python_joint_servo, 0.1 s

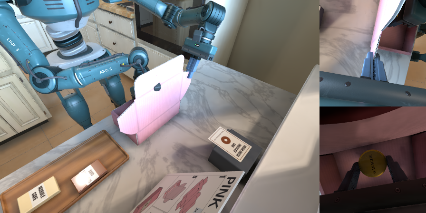R joints 41 -2 -53 78 19 -95 52, 498 31 71, 26 0 -96, 1 -100 0, 57. L joints 55 33 -41 77 76 -96 -59, 544 186 185, -1 -41 -91, -100 0 1, 2. Torso joints 464. Base. Camera 822 -264 511, -50 52 -69, 72 70 1
right.servo_j([0.718, -0.036, -0.923, 1.355, 0.335, -1.660, 0.903])
right.gripper.move(0.057)
left.servo_j([0.955, 0.568, -0.713, 1.353, 1.320, -1.674, -1.031])
left.gripper.move(0.002)
torso.move(0.464)
base.move(0.000, 0.000, 0.000)

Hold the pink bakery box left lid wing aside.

right.servo_j([0.685, -0.034, -0.951, 1.256, 0.324, -1.527, 0.900])
right.gripper.move(0.054)
left.servo_j([0.953, 0.569, -0.713, 1.353, 1.320, -1.672, -1.032])
left.gripper.move(0.004)
torso.move(0.465)
